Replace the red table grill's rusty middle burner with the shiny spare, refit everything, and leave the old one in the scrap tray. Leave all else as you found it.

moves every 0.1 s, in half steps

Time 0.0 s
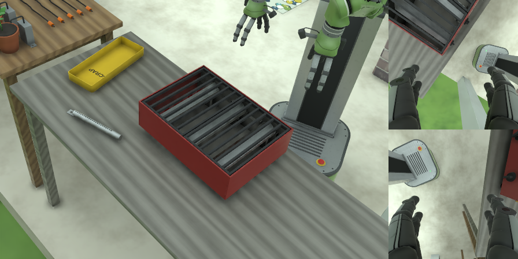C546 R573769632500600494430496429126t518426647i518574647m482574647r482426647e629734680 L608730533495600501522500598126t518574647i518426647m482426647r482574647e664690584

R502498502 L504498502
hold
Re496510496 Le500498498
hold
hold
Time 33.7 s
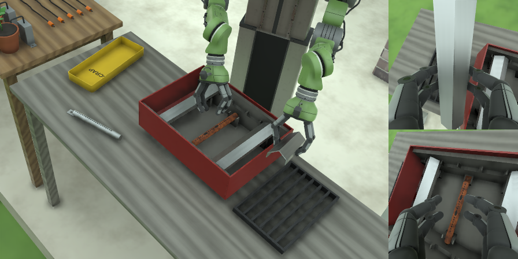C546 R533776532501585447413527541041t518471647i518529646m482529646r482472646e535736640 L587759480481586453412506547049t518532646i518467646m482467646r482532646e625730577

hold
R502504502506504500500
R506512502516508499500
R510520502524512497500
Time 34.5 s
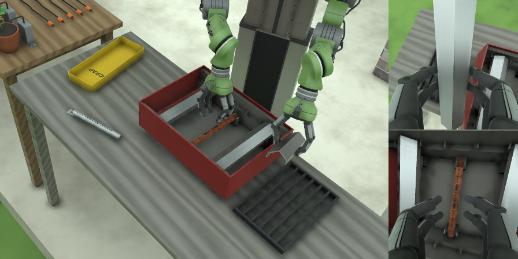C546 R536783533498596473421515560041t518471647i518529646m482529646r482472646e534737625 L587759480481586453412506547049t518532646i518467646m482467646r482532646e625730577

R512526504532516495500
R512524504532516495500
R510524502528514497500
R506528502518508499500
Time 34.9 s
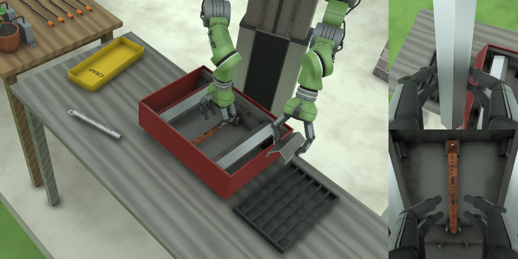C546 R538790534500600498430501571041t518471647i518529646m482529646r482472646e535736612 L587759480481586453412506547049t518532646i518467646m482467646r482532646e625730577

R504534504
R502538504
R500538502
R500534502
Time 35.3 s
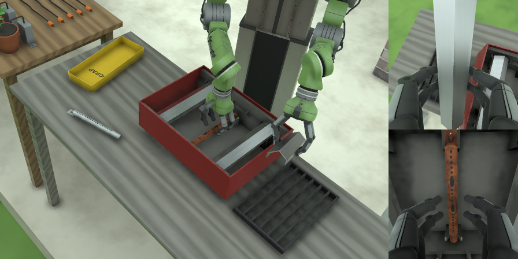C546 R539797534499600500430500572041t518471647i518529646m482529646r482472646e535738611 L587759480481586453412506547049t518532646i518467646m482467646r482532646e625730577

R500528502
R500516502
R500506502
R500500502500502500500
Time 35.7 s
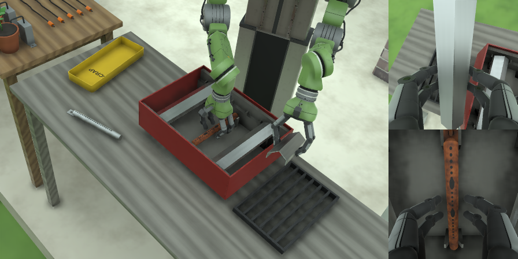C546 R539801534500600499430500572041t518471647i518529646m482529646r482472646e535739611 L587759480481586453412506547049t518532646i518467646m482467646r482532646e625730577

hold
hold
R502500504500500498500t500502500i500497500m500497500r500503500
R504500504t500509498i500487497m500487497r500513497
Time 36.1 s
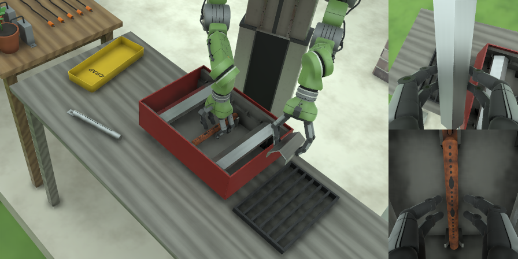C546 R539801534500600500431500572039t518473647i518527646m482527646r482473646e535739611 L587759480481586453412506547049t518532646i518467646m482467646r482532646e625730577

R502498502t500505500i500496500m500496500r500504500
Rt500504501i500497501m500497501r500503501
Rt500503501i500498502m500498502r500502502
Rt500505501
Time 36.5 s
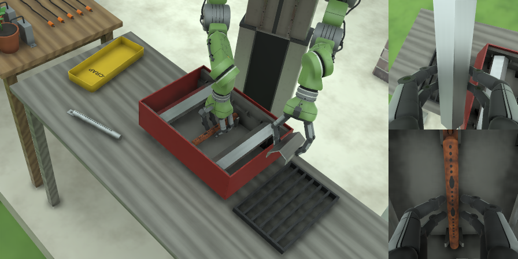C546 R539801534500600500431500572026t518479647i518521647m482521647r482479647e535739611 L587759480481586453412506547049t518532646i518467646m482467646r482532646e625730577

Rt500506500i500495500m500495500r500505500
Rt500506500i500494500m500494500r500506500
Rt500501500i500494500m500494500r500506500
Rt500503499i500497499m500497499r500502499
Rt500516493i500479490m500479490r500520490
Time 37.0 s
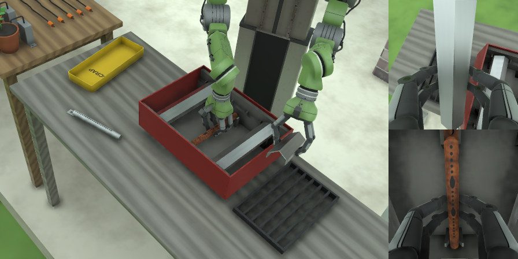C546 R539801534500600500431500572019t518483647i518517648m482517648r482483647e535739611 L587759480481586453412506547049t518532646i518467646m482467646r482532646e625730577

Rt500528485i500463478m500463478r500537478
Rt500535479i500455469m500455469r500545469
R500496502
R500482502t500533480r500543471
